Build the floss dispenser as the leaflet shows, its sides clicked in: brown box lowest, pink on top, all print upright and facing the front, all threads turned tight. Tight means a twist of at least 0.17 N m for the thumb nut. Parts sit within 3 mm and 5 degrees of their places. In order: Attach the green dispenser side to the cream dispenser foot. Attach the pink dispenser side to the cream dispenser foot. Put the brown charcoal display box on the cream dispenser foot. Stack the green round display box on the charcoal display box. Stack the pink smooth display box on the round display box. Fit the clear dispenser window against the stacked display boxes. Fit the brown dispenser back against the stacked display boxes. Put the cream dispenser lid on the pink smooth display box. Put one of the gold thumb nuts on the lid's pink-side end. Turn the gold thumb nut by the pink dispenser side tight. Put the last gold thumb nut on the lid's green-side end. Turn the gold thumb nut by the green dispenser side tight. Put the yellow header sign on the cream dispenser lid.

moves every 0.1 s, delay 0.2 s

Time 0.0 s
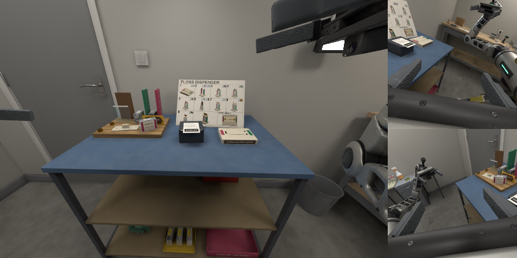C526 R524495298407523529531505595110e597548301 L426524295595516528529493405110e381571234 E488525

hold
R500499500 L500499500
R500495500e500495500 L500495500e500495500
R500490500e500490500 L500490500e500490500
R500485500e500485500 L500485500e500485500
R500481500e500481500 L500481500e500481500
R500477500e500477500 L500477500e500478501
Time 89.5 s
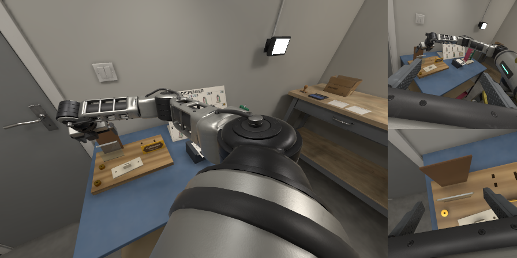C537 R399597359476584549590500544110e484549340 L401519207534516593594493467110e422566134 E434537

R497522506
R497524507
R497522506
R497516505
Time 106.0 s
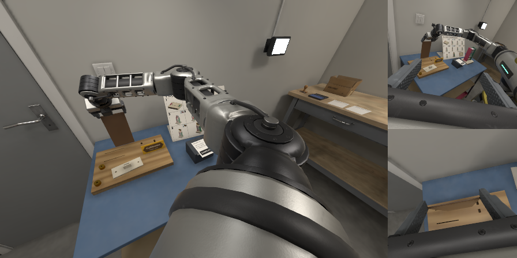C537 R413577380470576558589501545097e504534350 L401519207534516593594493466110e422566134 E434537

R548484511
R548484511
R548483511
R548483511
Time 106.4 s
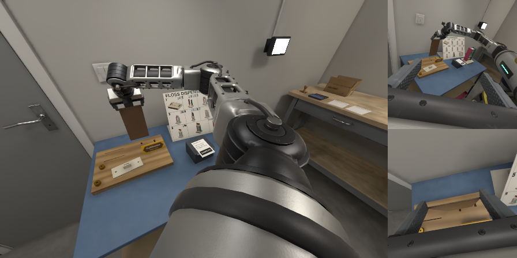C537 R434570384470576558589501545097e525533352 L401519207534516593594493466110e422566134 E434537

R548484511
R548484511
R548483510
R547483510
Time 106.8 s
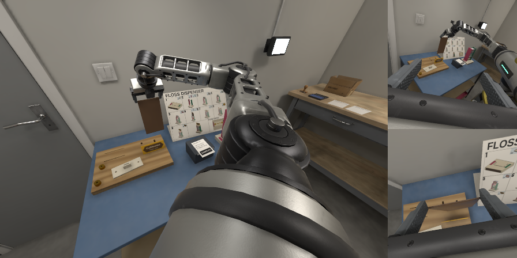C537 R455563389470576558589501545097e544535349 L401519207534516593594493466110e422566134 E434537

R547484511
R548484511e530510484
R548483511e526512484
R548483511e524512484
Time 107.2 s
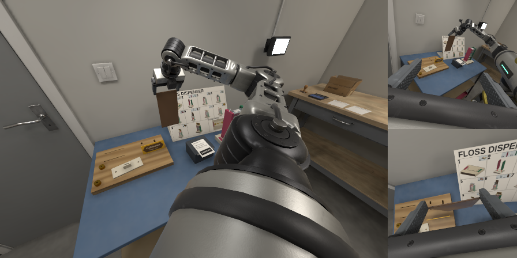C537 R474556393470576558589501545097e556537344 L401519207534516593594493466110e422566134 E434537

R547484511e522510484
R548484510e519509485
R548484511e515508487
R548484511e513508488
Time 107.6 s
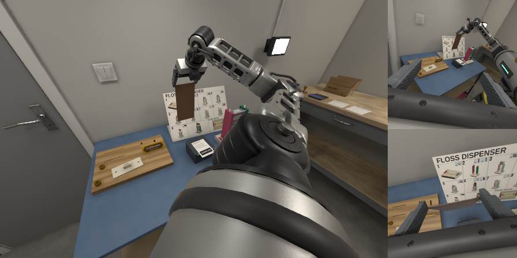C537 R495549398470576558589501545097e567542337 L401519207534516593594493467110e423566134 E434537

R548484511e509506491
R548484511e507504493
R548485511e506502494
R548486511e504501496
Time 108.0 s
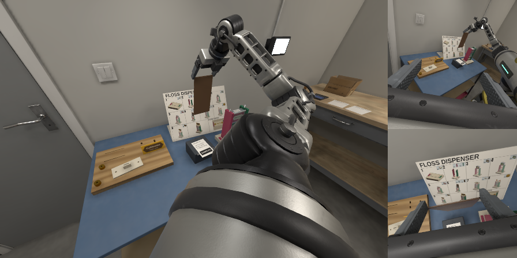C537 R518541403470576558589501545097e574546331 L401519207534516593594493467110e422566134 E434537

R548487510e502500498
R549488510
R549492511
R546497511
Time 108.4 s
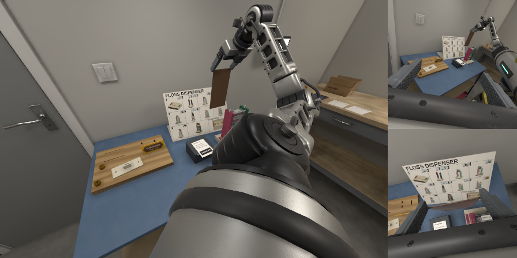C537 R540535407470576558589501545097e575546329 L401519207534516593594493467110e423566134 E434537

R535504508499501499500
R522510505498501498500
R510508502
hold
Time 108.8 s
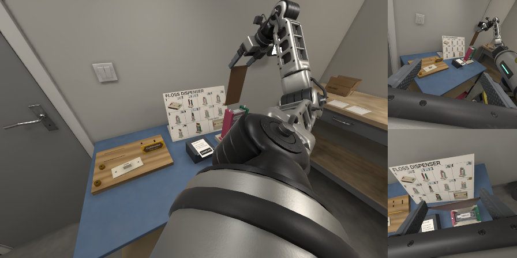C537 R557535411471577557589501545097e576544328 L401519207534516593594493467110e422566134 E434537

hold
hold
R500500499
R500500498
R500501498
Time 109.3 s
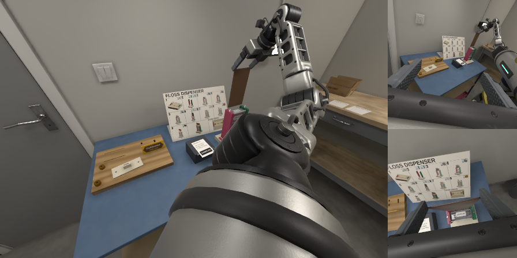C537 R559537411472577557590500544097e577544328 L401519207534516593594493467110e423566134 E434537

R500502499
R500502500
hold
hold
